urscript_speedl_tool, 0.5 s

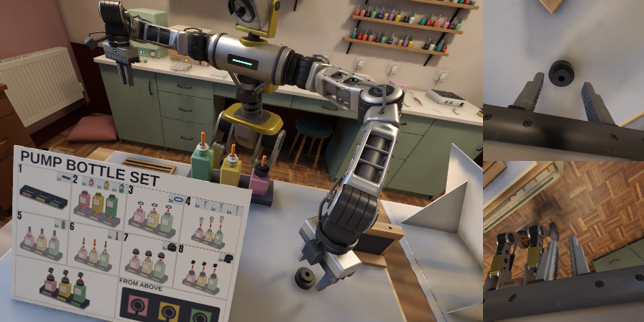R -381 309 798, 0 100 0, -88 0 47, 18. L 209 465 226, 0 100 -1, 38 -1 -93, 57. Base. Camera 533, 7 62 78, 99 -11 0

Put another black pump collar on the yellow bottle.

speedl(in_tool([0.000, 0.000, 0.000, 0.00, 0.00, 0.00]), a=5) # right
rq_move(214) # right
speedl(in_tool([0.000, -0.009, 0.069, 0.00, 0.00, 0.00]), a=5) # left
rq_move(123) # left
set_base([0.000, 0.000, 0.000])
